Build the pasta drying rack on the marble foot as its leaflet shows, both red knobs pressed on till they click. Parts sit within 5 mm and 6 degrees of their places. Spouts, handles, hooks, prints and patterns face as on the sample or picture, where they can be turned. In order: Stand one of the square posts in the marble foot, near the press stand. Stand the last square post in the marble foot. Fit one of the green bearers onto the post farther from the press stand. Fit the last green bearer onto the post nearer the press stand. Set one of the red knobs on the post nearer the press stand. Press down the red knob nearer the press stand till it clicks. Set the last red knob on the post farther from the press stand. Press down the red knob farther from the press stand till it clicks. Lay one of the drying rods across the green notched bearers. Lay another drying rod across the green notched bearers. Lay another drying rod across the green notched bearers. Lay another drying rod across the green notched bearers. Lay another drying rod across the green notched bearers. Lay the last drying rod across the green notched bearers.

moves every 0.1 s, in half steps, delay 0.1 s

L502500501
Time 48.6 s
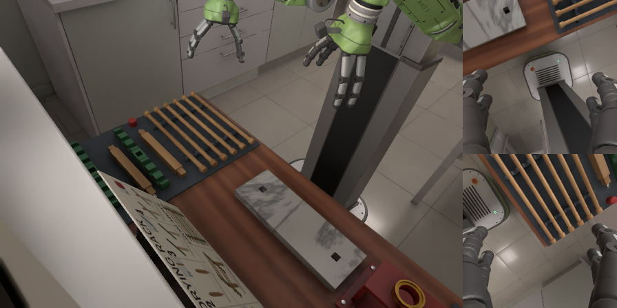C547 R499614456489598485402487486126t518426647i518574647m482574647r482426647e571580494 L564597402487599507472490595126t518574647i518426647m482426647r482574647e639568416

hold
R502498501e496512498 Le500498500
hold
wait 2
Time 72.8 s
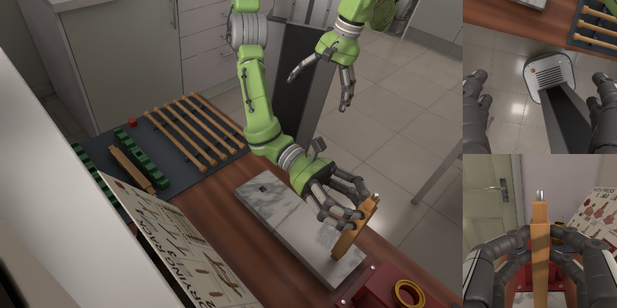C547 R567619327563502422422498437017t519484646i518517646m482516646r482484646e520593448 L565612413486599498421490561126t518574647i518426647m482426647r482574647e618583469

R498542505
R498546505
R498550505
R498554505
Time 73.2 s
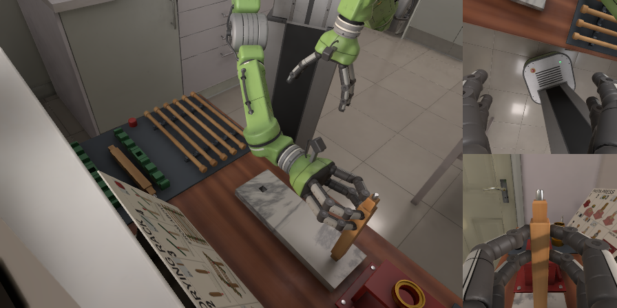C547 R567619327563501422422498437017t519484646i518517646m482516645r482484645e520593447 L565612414486599498421490561126t518574647i518426647m482426647r482574647e618583469

R500504496500500500500
hold
hold
hold
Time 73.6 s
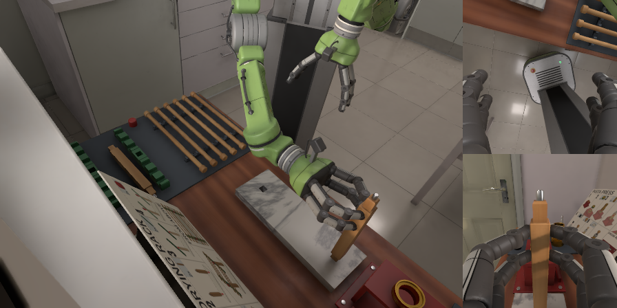C547 R567619326563500422422497437017t519484646i518517646m482516645r482484646e520594447 L565612413486599498421490561126t518574647i518426647m482426647r482574647e618583469

hold
R498506505500500500500
R500504504
R499500507503500501500
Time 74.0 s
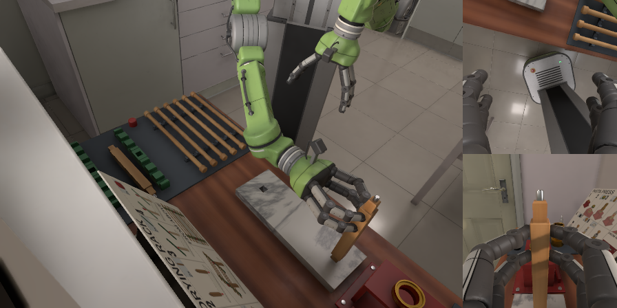C547 R567619326563501422422498437017t519484646i518517646m482516645r482484646e520593447 L565612413486599498421490561126t518574647i518426647m482426647r482574647e618583469

R499496512
R498492514503500501500
R500490513
R500490509502500499500
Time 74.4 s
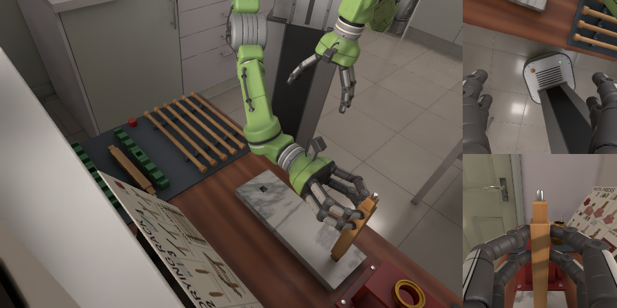C547 R567619327563503422422498437017t519484646i518517646m482516645r482484646e519594449 L565612413486599498421490561126t518574647i518426647m482426647r482574647e618583469

hold
hold
hold
R500500500
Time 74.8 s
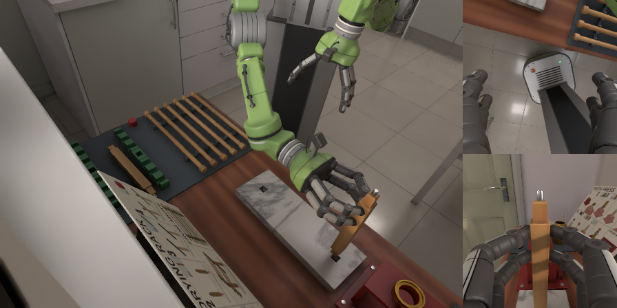C547 R567618328563503422422499437017t519484646i518517646m482516645r482484646e519593450 L565612413486599498421490561126t518574647i518426647m482426647r482574647e618582469

R498502496497500499500
R500502496496502500500
R499506498
R500508500
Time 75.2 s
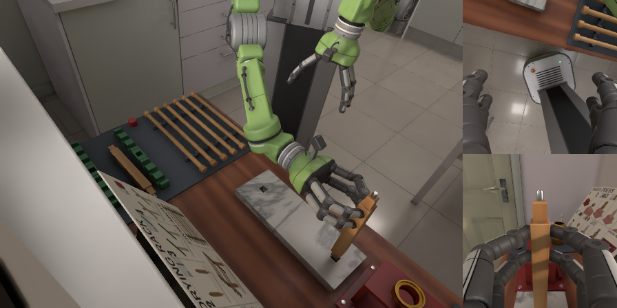C547 R567618327562502422422498438017t519484646i518517646m482516645r482484646e520594449 L565612413486599498421490561126t518574647i518426647m482426647r482574647e618582469

R500510500
R499510503
R499514503
R499518503
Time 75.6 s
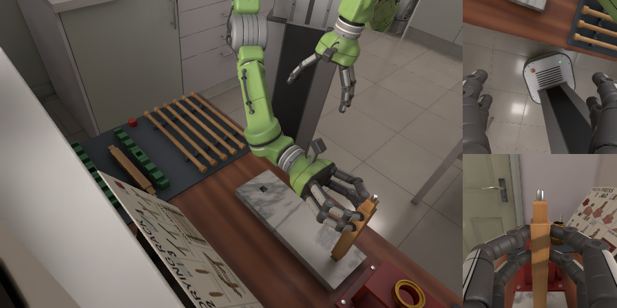C547 R567620327562501422422498438017t519484646i518517646m482516645r482484646e520594448 L565612413486599498421490561126t518574647i518426647m482426647r482574647e618582469

R499522503
R500524504
R500528504
R500530504
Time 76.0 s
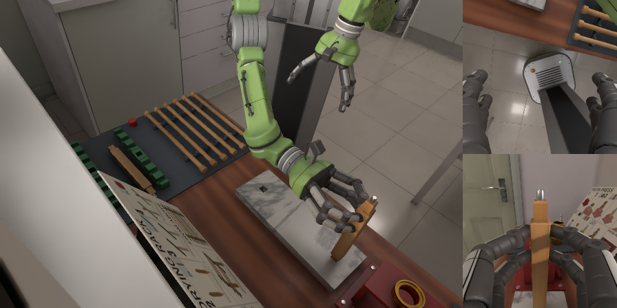C547 R567621326562501421422498438017t519485646i518517646m482516645r482483646e520594447 L565612413486599498421490561126t518574647i518426647m482426647r482574647e618583469

R498532505
R498536505
R498538505
R498534505
